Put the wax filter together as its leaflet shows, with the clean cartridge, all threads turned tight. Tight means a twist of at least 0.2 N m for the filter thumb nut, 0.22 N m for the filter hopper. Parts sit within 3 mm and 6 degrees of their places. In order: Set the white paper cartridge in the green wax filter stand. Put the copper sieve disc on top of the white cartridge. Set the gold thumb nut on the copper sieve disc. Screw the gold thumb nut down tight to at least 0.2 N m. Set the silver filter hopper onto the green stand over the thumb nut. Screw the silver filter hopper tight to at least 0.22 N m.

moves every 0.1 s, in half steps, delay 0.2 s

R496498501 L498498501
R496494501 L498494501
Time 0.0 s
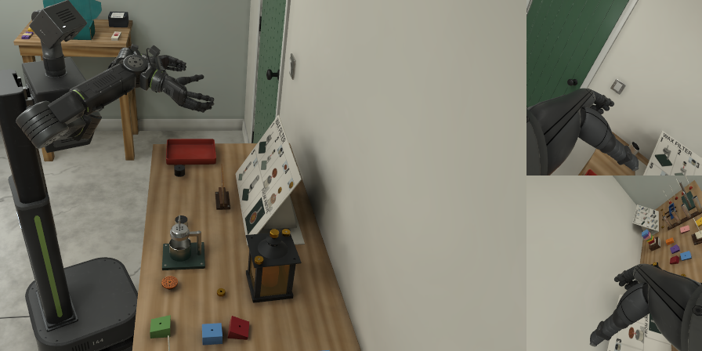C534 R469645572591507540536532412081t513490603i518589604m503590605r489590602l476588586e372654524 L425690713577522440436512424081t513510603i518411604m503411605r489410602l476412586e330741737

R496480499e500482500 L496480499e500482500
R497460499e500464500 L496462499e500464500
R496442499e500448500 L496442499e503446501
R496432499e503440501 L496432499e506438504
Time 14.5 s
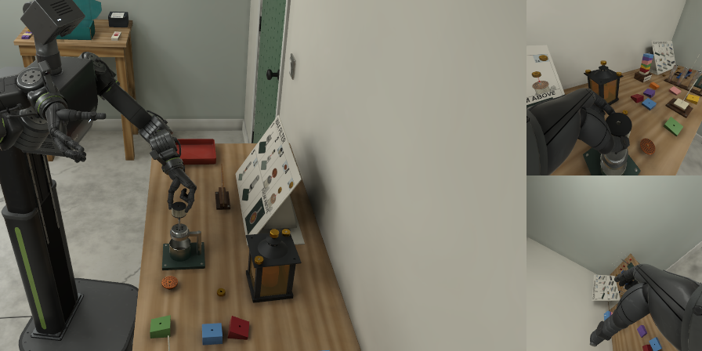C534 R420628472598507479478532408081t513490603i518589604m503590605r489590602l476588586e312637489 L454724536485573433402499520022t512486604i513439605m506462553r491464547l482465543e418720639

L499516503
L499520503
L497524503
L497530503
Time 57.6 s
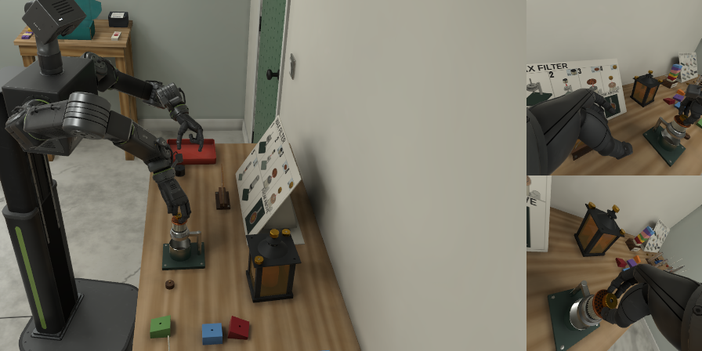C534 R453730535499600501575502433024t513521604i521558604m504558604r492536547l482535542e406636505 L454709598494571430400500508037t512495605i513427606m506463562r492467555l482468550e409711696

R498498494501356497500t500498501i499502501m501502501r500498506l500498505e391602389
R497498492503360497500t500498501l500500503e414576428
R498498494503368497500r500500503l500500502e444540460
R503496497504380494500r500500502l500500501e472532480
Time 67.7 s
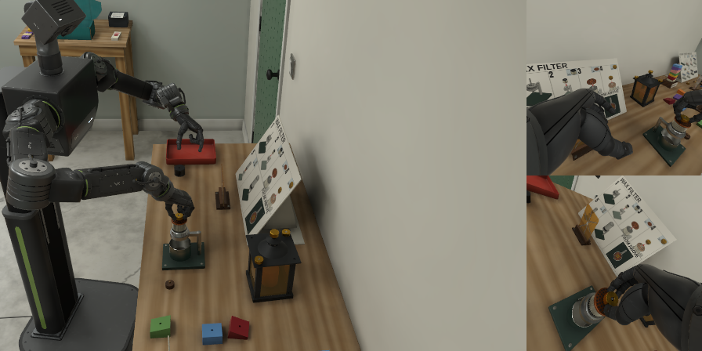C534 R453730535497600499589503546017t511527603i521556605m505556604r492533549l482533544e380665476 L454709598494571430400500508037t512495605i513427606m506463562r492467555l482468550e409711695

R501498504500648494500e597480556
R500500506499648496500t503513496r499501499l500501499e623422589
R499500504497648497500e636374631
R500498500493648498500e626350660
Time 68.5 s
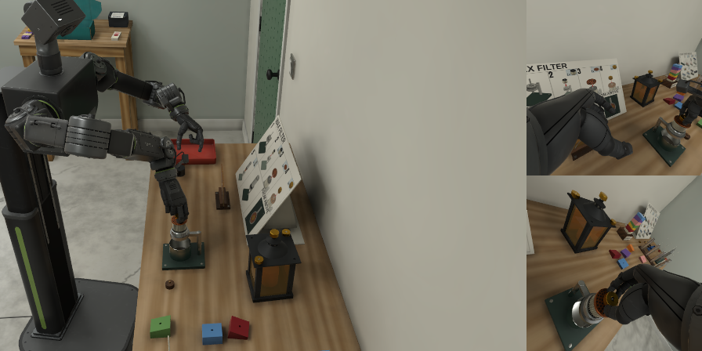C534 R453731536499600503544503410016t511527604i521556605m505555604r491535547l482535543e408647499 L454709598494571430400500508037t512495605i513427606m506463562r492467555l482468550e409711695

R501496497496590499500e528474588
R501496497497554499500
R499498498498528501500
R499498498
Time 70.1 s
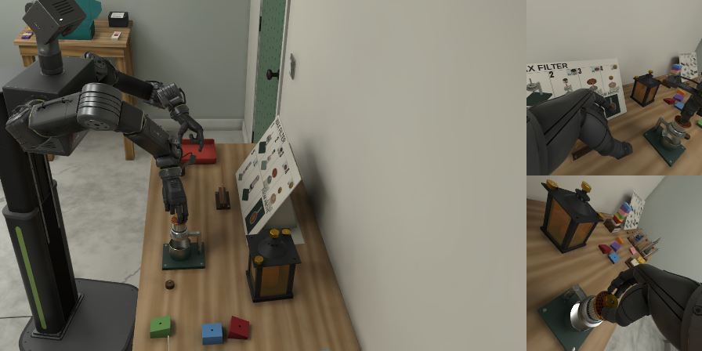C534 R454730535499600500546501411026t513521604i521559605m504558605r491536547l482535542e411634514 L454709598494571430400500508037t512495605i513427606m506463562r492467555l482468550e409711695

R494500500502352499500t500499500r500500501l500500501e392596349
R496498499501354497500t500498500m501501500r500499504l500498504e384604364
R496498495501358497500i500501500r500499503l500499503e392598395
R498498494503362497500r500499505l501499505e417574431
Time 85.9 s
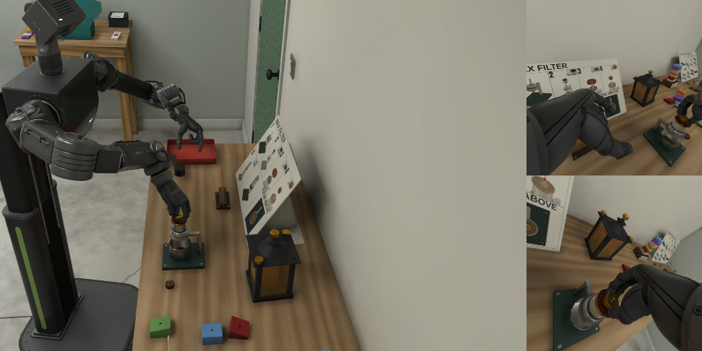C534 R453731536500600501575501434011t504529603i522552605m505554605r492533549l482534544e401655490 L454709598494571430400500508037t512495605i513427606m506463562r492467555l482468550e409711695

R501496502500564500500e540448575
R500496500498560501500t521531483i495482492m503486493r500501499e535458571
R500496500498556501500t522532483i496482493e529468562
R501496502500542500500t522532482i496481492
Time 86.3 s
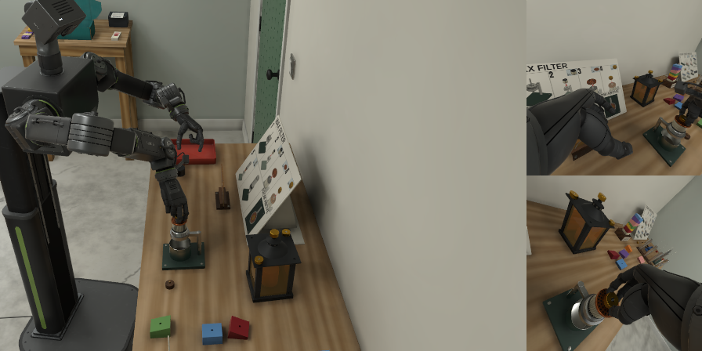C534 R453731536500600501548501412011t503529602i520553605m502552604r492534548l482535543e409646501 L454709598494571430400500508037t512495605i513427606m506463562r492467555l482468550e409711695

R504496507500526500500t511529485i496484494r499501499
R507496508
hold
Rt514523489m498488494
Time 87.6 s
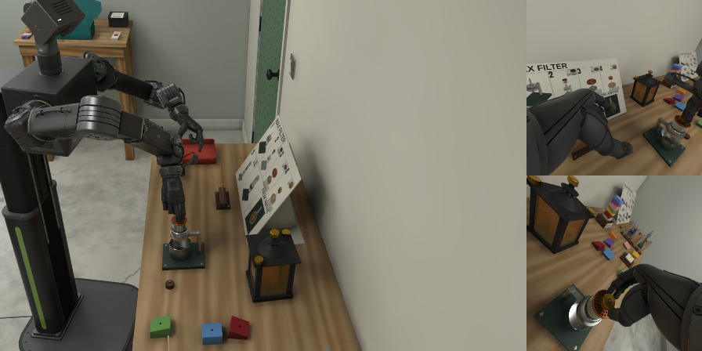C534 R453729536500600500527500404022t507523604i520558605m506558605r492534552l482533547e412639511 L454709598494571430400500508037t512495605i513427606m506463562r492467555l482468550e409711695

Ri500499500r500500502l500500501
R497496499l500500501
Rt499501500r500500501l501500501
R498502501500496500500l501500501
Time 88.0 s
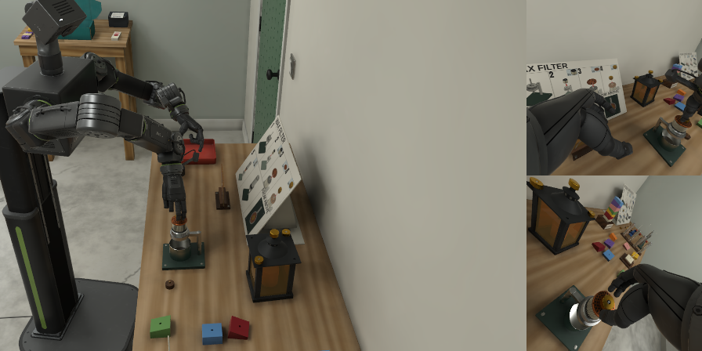C534 R454728536500600500527500404031t513517604i520561606m505561606r492534554l482533548e411638510 L454709598494571430400500508037t512495605i513427606m506463562r492467555l482468550e409711696

R498506501500488500500
R497512499500468500500l500500501
R497514499500444500500
R496514499500414500500
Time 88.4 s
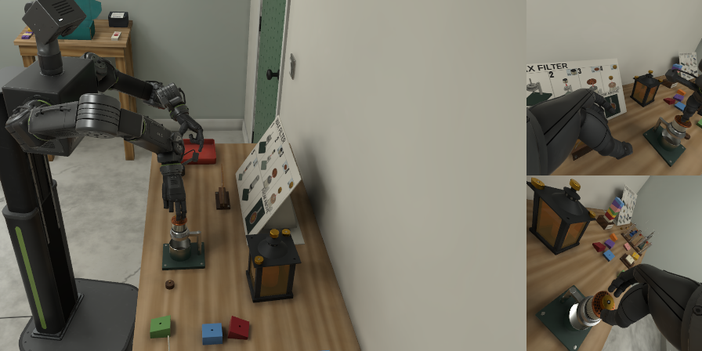C534 R454728536500600500529500404030t513518604i520560606m505561606r492534555l482533549e411638510 L454709598494571430400500508037t512495605i513427606m506463562r492467555l482468550e409711695

R494512500502392499500e451526417
R494506500502392499500e438546399
R494504500502408499500e439558402
R496500499499440498500
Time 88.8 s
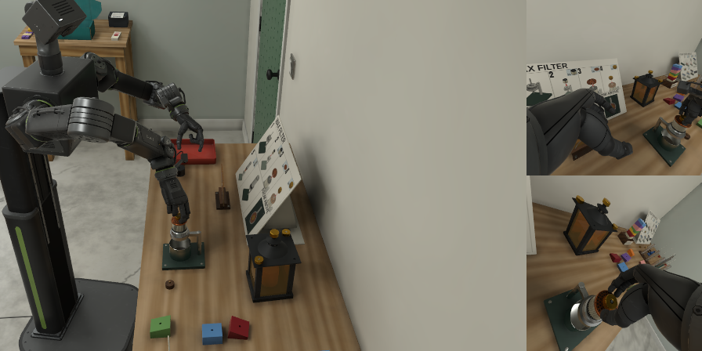C534 R454730536499600500563500423030t513518604i520560606m505561606r492534555l482533550e407639504 L454709598494571430400500508037t512495605i513427606m506463562r492467555l482468550e409711695

hold
hold
hold
R498498501
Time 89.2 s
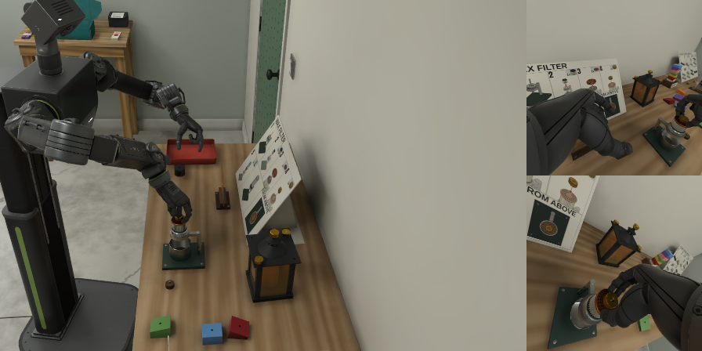C534 R453731536499600500589501454030t513518604i520560606m505561606r492534555l482533550e399646492 L454709598494571430400500508037t512495605i513427606m506463562r492467555l482468550e409711695

hold
Rt500505500i500493500m500494500e499508496
R497498499500502500500t500511500i500488500m500488500
R498498501500506500500t500511500i500493500e503516497
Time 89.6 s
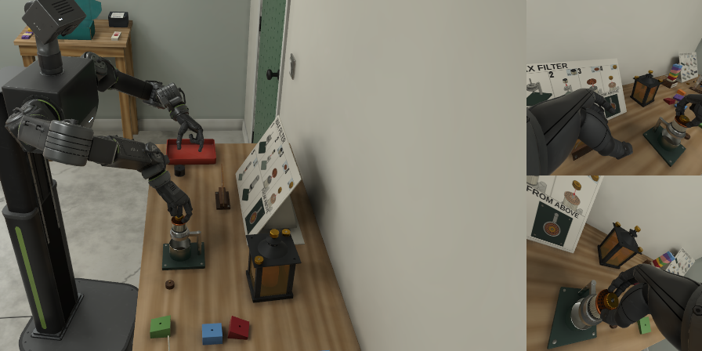C534 R453731536500600500590500455030t513518604i520560606m505561606r492534555l482533550e399646491 L454709598494571430400500508037t512495605i513427606m506463562r492467555l482468550e409711695

R498498501500508500500t500501500i500498499m500499499
R498500501500514500500t501511496i498493497m500495496r500500499l500500499
R498500501500520500500t503522491i498488495m500489494r500500497l500500498
R498500501500530500500t504529487i497484494m500485493l501500498
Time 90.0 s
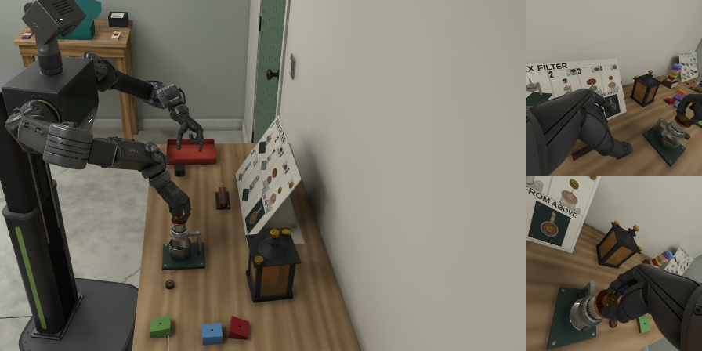C534 R453730536500600500588500453019t512523605i521554606m505555607r492534555l482533550e399648490 L454709598494571430400500508037t512495605i513427606m506463562r492467555l482468550e409711695

R498498501500540500500l501500498
R498498501500548500500t503525489i498486495m499486494r500500498l501501498e532498533
R498498501500552500500t502520493i498489497m498488496r500500498e536484545
R496498501500554500500i498490497m498488495r500500498l500500498e538468557
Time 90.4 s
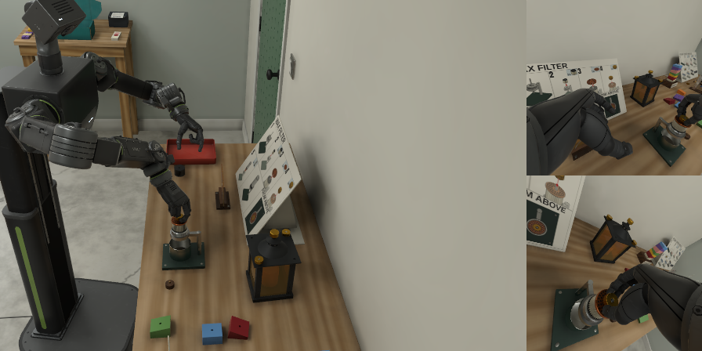C534 R453731536499600500581501441016t513525604i520553605m506554605r492534553l482533548e402649492 L454709598494571430400500508037t512495605i513427606m506463562r492467555l482468550e409711695

R496498501500554500500t506523491i498489496m499486494r500500498l500500498e537458566
R496498499500554500500t508526490i498488496m499484493r500500498e535454573
R496498499500554500500t509528487i497487495m499482491r500500498l500500498e531460572
R495498498498552501500r500501498l500501498e528470562
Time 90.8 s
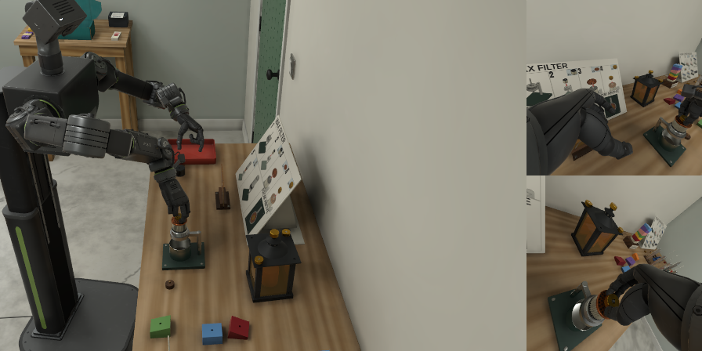C534 R454731536500600501561501421015t509525604i520551605m505555606r492534550l482534545e407645500 L454709598494571430400500508037t512495605i513427606m506463562r492467555l482468550e409711696

R496498499498548501500t511528487i497488495e524476557
R495498498498538501500t512527488
Re510488528
R495496498500512500500t514527488r499501499
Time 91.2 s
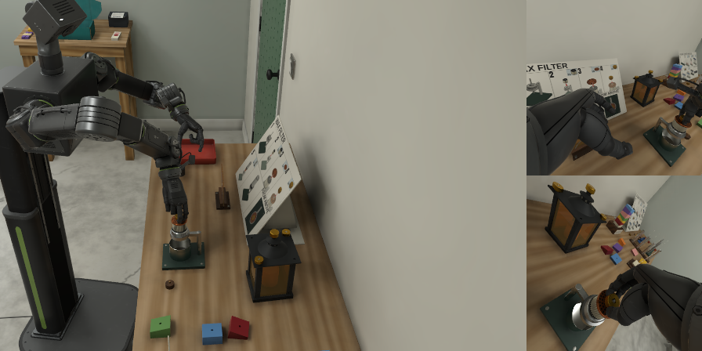C534 R454731536500600500537501407014t506527603i521550605m503555605r492534548l482535543e412639510 L454709598494571430400500508037t512495605i513427606m506463562r492467555l482468550e409711696

hold
hold
Rt516527487r500501500
R493498498500504500500
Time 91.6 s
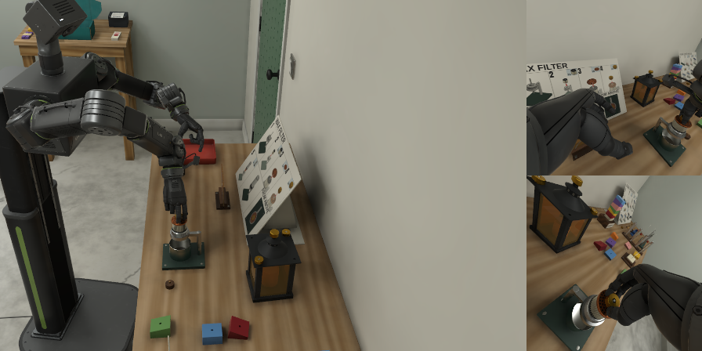C534 R454731536500600500527500404013t506527603i521549605m504555605r491535547l482535543e413638513 L454709598494571430400500508037t512495605i513427606m506463562r492467555l482468550e409711696

R493498498500512500500
R495498498500522500500e508498518
R495498498500530500500t517528487i496487495m501481491e510492528
R495496498500532500500
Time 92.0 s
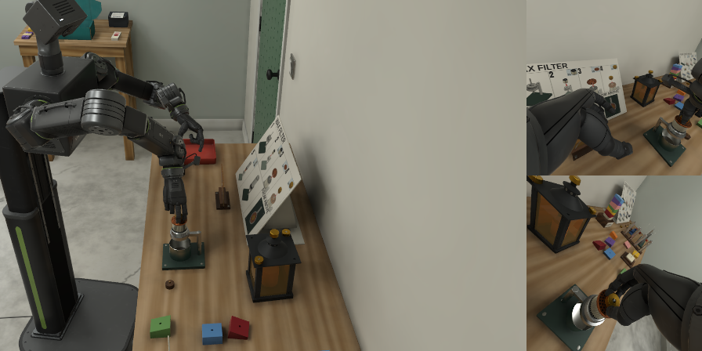C534 R454731536500600500525500403013t507527603i521550605m504556605r491536547l482535543e413638514 L454709598494571430400500508037t512495605i513427606m506463562r492467555l482468550e409711696

R495498498500526500500
R495498498
Rt511526488m498479490
Rt493516492i497488495m498481492
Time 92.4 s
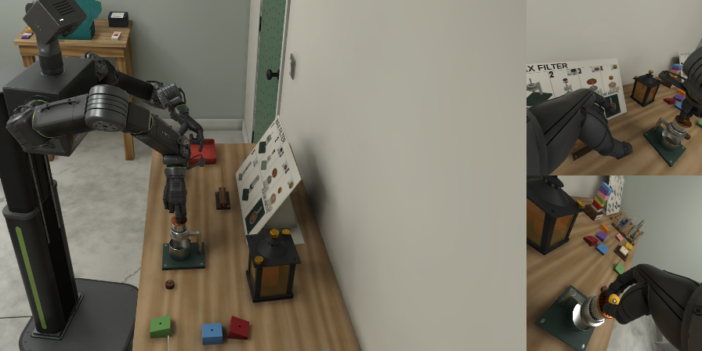C534 R455731536500600500510500400008t519531603i520548604m507556606r491536547l482535543e414637517 L455710598494571430400500508037t512495605i513427606m506463562r492467555l482468550e409711695

Rt492510495
Rt491509496i498486495m496486494
Rt492510495m497485493 Lm500500501
Ri498485494 Lt500504500i501495500m499500510r500501504
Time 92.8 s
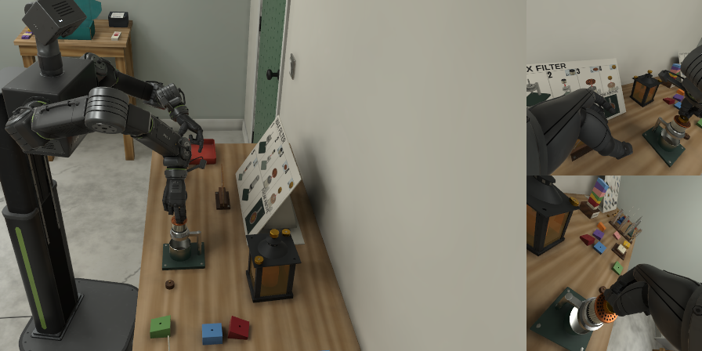C534 R454731534500600500507500400000t525545597i518547604m507550604r491536547l482535543e414637517 L454709597494571430400500508037t512495605i513427606m506463562r492467555l482468550e409711695

Rt492510494m498484492 Lt500509500i503490500m498492527r499498523l501502512
Ri499484493 Lt500513499i504487499m498468539r497477542l499491532
Rt494509495 L494498506497500499500t500512498i504490498m499450531r497453541l495465539
Rt495508496 Lm500462516r499447522l493444521
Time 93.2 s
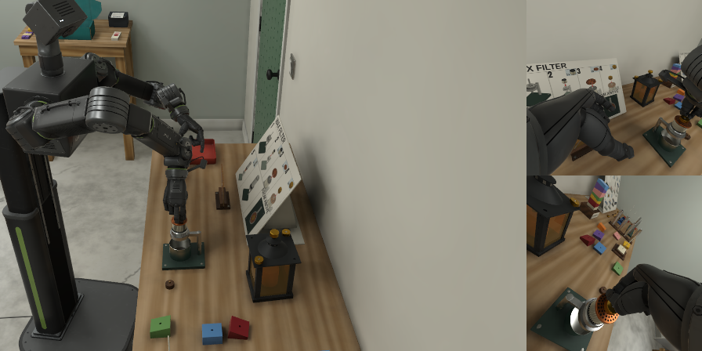C534 R455731534500600500507500400000t522547597i514547605m504549605r491536547l482535543e414637517 L455710597494571430400500508049t512501605i514419606m504461582r491468570l483470558e409711696

Lm500478501r500468505l493454503
Lm500490499r501486499l499477495
Li500499500r500494499l500493497
Rt494504497i503486494m499487493 Ll501498499
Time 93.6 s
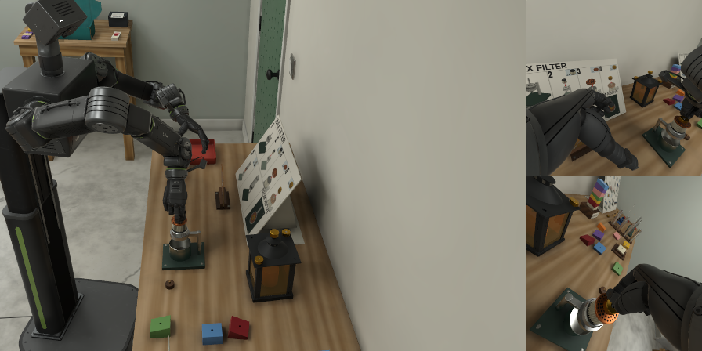C534 R455731534500600500507500400000t522548597i514547605m505548605r491536547l482535543e414637517 L454710597494571429400500508081t512510603i518412604m503417606r489416603l476420589e408711696

Rt493499501i504489496m499490496
Rt492495503i503491497m500492497 Lr500499500
Rt490493504i501492498m501493498 L498498505
Rt489491504i500493498m501494497
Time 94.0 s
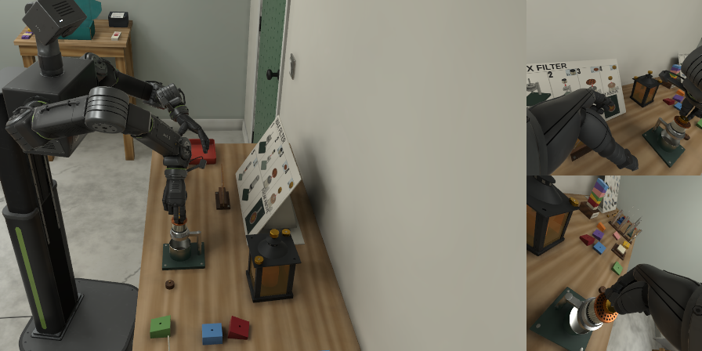C534 R454731534500600500507500400000t525547597i519548605m504549605r491536547l482535543e414637517 L454709598494571429400500508081t512510603i518411604m503411605r490411602l476413586e408711696

Rt488489505i500494498m500494497
Rt488488506i500495499m499495498l500500501
Rt488488505r500499502
Ri499496498l500499502
Rt488488505i499496498m500495498r500499503l501499502
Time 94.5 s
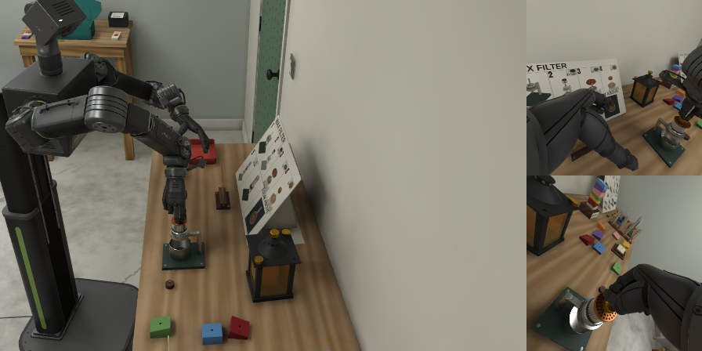C534 R454730535500600500507500400000t525544599i520548606m505551606r491536547l482535543e414637518 L454709598494570429400500508081t512510603i518411604m503411605r490410602l476412586e409712696

Rt488487505l501499502
Rt489489505r500500502
R492498509t492488505i500497499m500496498l500500501 L496500514500498500500t500495501i500506501m500506500r500505500l500503502
R492494509t492481506i500504500m500502499r500500502l500500501 L495508534500494500500t500490503i500506502m500502501r500506500l500504502
R492488509t491474506i500512500m500510499r500499503l500499503 L498518562497490499500t500495501i500504501m500502500r500501500l500501500
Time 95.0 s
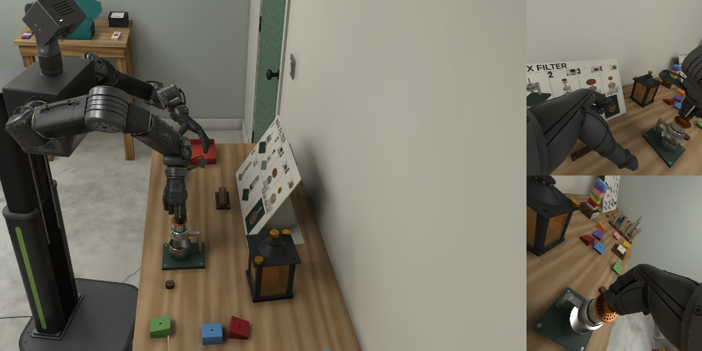C534 R455730535500600500507500400000t525543599i520548606m505551607r492535551l482534546e414637517 L454709598494571429400500508081t512510603i518411604m503411605r490410602l476412586e409712696

R492482509t490471506i500515500m500513499r500499504l500499504 L502526594497484499500m500502500r500502500l500501501
R490482508t489471504i500512499l500499502e496486506 L510532617497480499500r500501500
R493482504t487478500l500500501e496482512 L519532624497476499500
R497474497t495494500e490472514 L532532620497474499500
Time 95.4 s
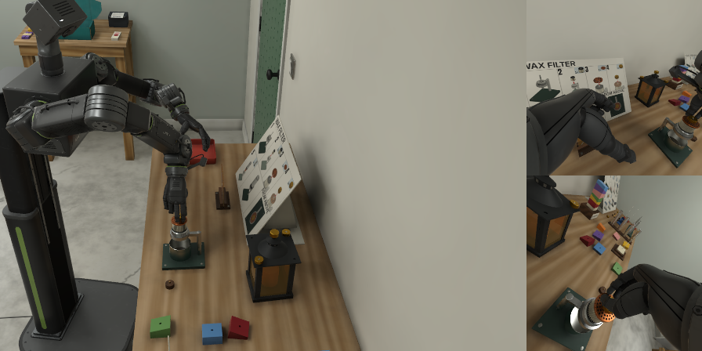C534 R454729535500600500507500400019t521528603i520558606m505560606r492534554l482533549e414636517 L455712605498570429400501503076t512504604i518416606m503414605r490414602l476415587e403711702

R499456485501498497500t499502500i500501500e477462501 L542528612497474499500
R495446466503496490500e459462465 L549526608497474499500
R487448437506490479500e434480412 L553522607497474499500
R480458410509486470500e412510365 L557520605497476499500
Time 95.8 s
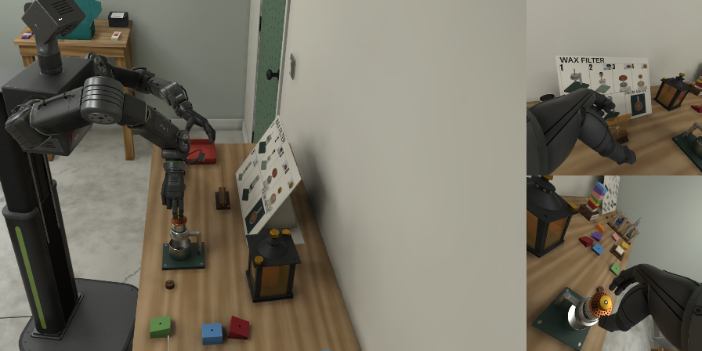C534 R454725536500600500508500400041t511511605i520564605m505565605r492534555l482533550e412632519 L460717625508569428400501490076t512504604i518416605m503416605r490416602l476416588e390704715

R474470393511482463500e388544333 L563520605497476499500
R473478384512480460500e368578323 L572520605497474499500
R474482380511480458500e345610331 L578526604497474499500
R474484380511482458500e323642347 L582530605497474499500
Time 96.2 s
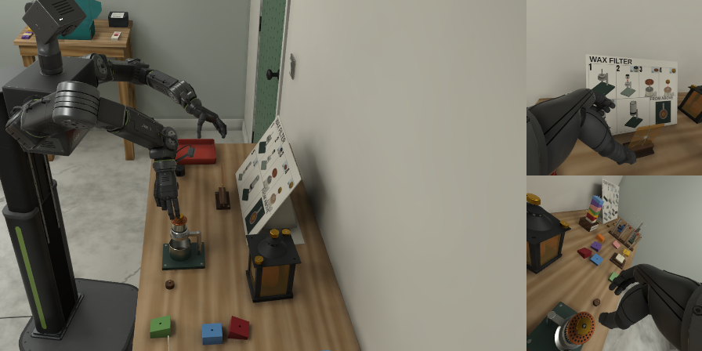C534 R452717524514599505515503401039t512513605i520565605m505565605r492534555l482533550e399631501 L470721642518567428403501477076t512504604i518416605m503416605r490416602l476416588e384697720

R475484382511482458500e308674375 L588536603497474499500
R475484382510482456500e301692413 L589538599497474499500
R473486378510482456500e307690454 L587542589497472499500
R475486376510482456500e320664492 L587542580497472497500
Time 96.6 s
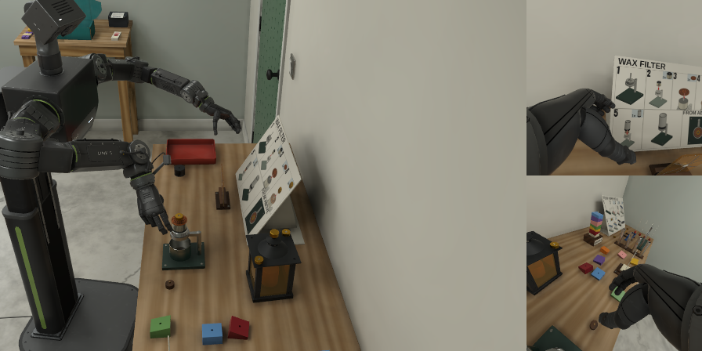C534 R449714506534593514527505404039t512513605i520565605m505565605r492534555l482533550e372651475 L483725659527566430407501464076t512504604i518416605m503416605r490416602l476416588e384697720

R471486372509482457500e336620516 L586546574497472499500
R473486378507484459500 L588550572497474499500
R475486396505488466500 L590552571497474499500
R481490424504492475500 L585550564499476498500
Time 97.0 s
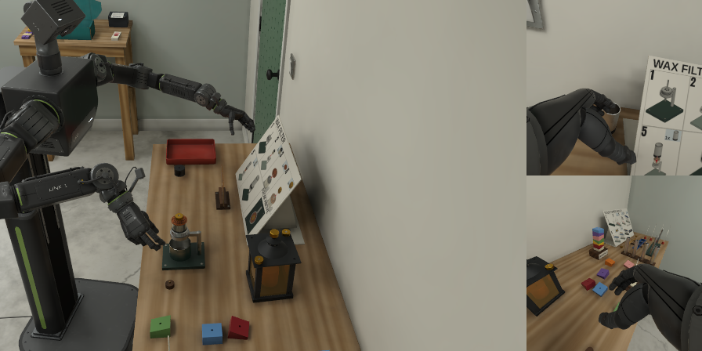C534 R446712488552581526538505408039t512513605i520565605m505565605r492534555l482533550e343678471 L498732672538564433413500451076t512504604i518416605m503416605r490416602l476416588e390702716

R489492455503496484500 L574544551499478498500
L556534534499484498500
L532520519
hold
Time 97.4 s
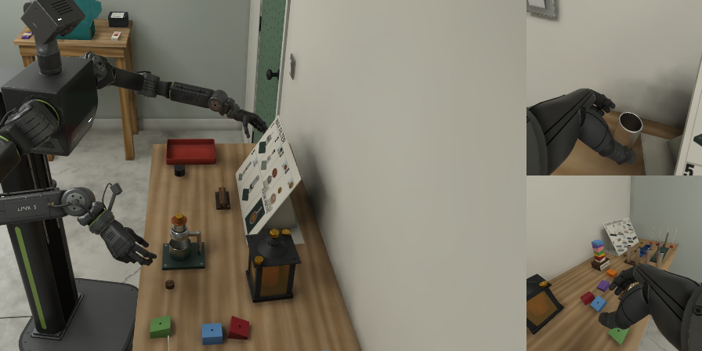C534 R443710474562572531544501410039t512513605i520565605m505565605r492534555l482533550e330685474 L512740683546563437420500441076t512504604i518416605m503416605r490416602l476416588e398707708

L503502501
hold
hold
hold
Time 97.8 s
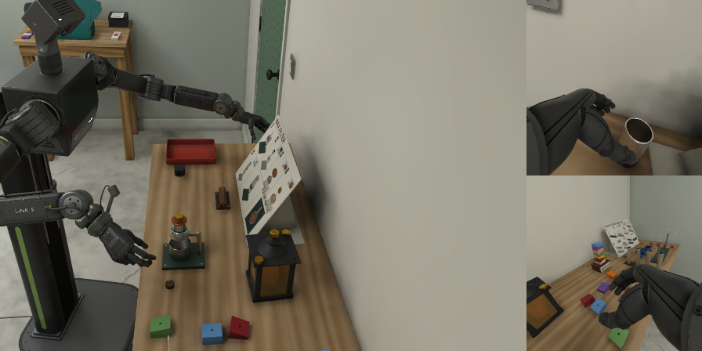C534 R443710473563571532544500410039t512513605i520565605m505565605r492534555l482533550e329685475 L516742686549562439422500437076t512504604i518416605m503416605r490416602l476416588e401708705

hold
hold
L499498498
hold
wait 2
